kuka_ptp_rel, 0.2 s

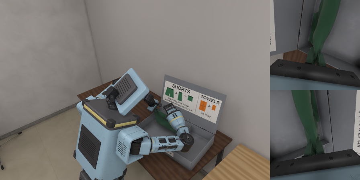R joints 95 34 -71 101 56 -85 -32, 583 -136 172, 41 8 -91, 91 6 41, 10. L joints 120 21 -104 97 70 -71 -5, 573 57 170, 41 -2 -91, -91 -7 -41, 10. Torso joints 426. Base. Camera -393 -887 1267, 52 67 -53, 75 -66 -9

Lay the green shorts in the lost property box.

R: PTP_REL {A1 -1.27, A2 1.15, A3 -0.27, A4 2.31, A5 -0.25, A6 0.37, A7 0.91}
R: GRIP(5.7)
L: PTP_REL {A1 -0.70, A2 0.32, A3 -0.38, A4 1.81, A5 -0.62, A6 -0.16, A7 1.59}
L: GRIP(6.3)
